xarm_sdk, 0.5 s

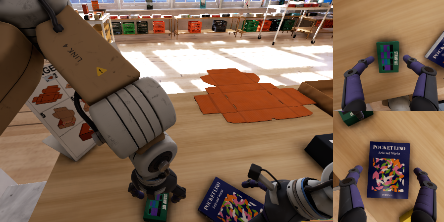R 333 -71 35, 12 45 -88, 96 -27 -1, 123, tips 0 -71 146, 0 69 146. L 284 121 36, 14 3 -99, 25 -97 0, 68, tips 0 43 146, 0 -42 147. Base. Head 21 37. Camera 112 30 456, 74 28 -61, 36 -93 0
right.set_servo_cartesian([332.6, -70.8, 34.9, -179.6, -28.0, 74.3])
right.set_gripper_position(831)
right.move_thumb(0.0, -70.5, 146.4)
right.move_index(0.0, 69.3, 146.4)
left.set_servo_cartesian([284.4, 121.3, 36.1, 179.9, -8.0, 14.5])
left.set_gripper_position(460)
left.move_thumb(0.0, 42.8, 146.0)
left.move_index(0.0, -42.1, 146.7)
base.move(0.0, 0.0, 0.0)
head.move(20.8, 37.1)

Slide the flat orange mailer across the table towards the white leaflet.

right.set_servo_cartesian([332.9, -70.5, 72.1, -179.5, -28.0, 74.2])
right.set_gripper_position(834)
right.move_thumb(0.0, -70.4, 146.4)
right.move_index(0.0, 69.4, 146.3)
left.set_servo_cartesian([284.7, 121.2, 72.5, 179.9, -8.0, 14.5])
left.set_gripper_position(459)
left.move_thumb(0.0, 42.7, 146.0)
left.move_index(0.0, -42.4, 147.0)
base.move(0.2, 0.1, 0.0)
